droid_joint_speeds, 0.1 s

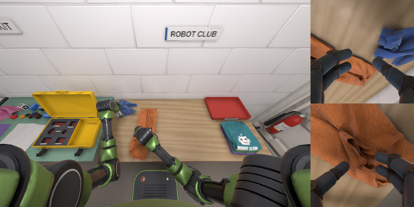R joints -50 -2 110 -12 -67 -156, 378 114 74, 0 10 -99, -88 -47 -4, 40, tips 0 -29 145, 12 28 146, -12 28 147. L joints 11 7 111 6 -75 -164, 564 271 142, 10 -24 -96, 93 35 1, 32, tips 0 25 146, 12 -24 146, -12 -24 146. Torso joints 657. Base. Head 0 52. Camera 108 1 856, 61 0 -79, 0 -100 0

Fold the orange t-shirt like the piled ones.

[-0.01, 0.02, -0.19, 0.01, 0.12, -0.11, 0.68, 0.000, 0.000, 0.000, 0.000, 0.000, 0.000, 0.000, 0.000, 0.000, 0.00, 0.00, 0.00, 0.00, 0.00, 0.00, 0.75, 0.000, 0.000, 0.000, 0.000, 0.000, 0.000, 0.000, 0.000, 0.000, 0.000, 0.000, 0.000, 0.00, 0.00, 0.00]
